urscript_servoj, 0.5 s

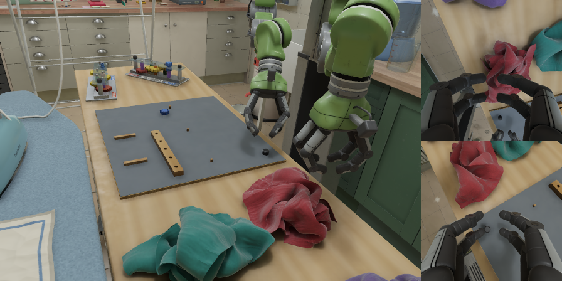R joints -61 -17 81 43 23 -86 117, 358 298 80, 30 50 -82, 86 -51 0, 27, tips 18 -22 147, 18 21 147, -18 22 147, -18 -22 147. L joints 49 -4 84 38 109 160 -138, 378 535 124, 0 0 -100, 95 -32 0, 17, tips 18 16 131, 18 -16 131, -18 -16 130, -18 16 130. Torso joints 705. Base. Camera 787 893 454, -37 -79 -49, -91 40 4
servoj([-1.0711, -0.2918, 1.4132, 0.7534, 0.4087, -1.4933, 2.0383]) # right
rq_move(200) # right
set_thumb([0.018, -0.022, 0.147]) # right
set_index([0.018, 0.021, 0.147]) # right
set_middle([-0.018, 0.022, 0.147]) # right
set_ring([-0.018, -0.022, 0.147]) # right
servoj([0.8467, -0.0761, 1.4652, 0.6612, 1.9059, 2.7960, -2.4063]) # left
rq_move(221) # left
set_thumb([0.018, 0.016, 0.131]) # left
set_index([0.018, -0.016, 0.131]) # left
set_middle([-0.018, -0.016, 0.130]) # left
set_ring([-0.018, 0.016, 0.130]) # left
set_torso([0.705])
set_base([0.000, 0.000, 0.0000])

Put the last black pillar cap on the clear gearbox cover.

servoj([-1.0921, -0.2604, 1.3672, 0.7318, 0.3933, -1.4445, 2.0180]) # right
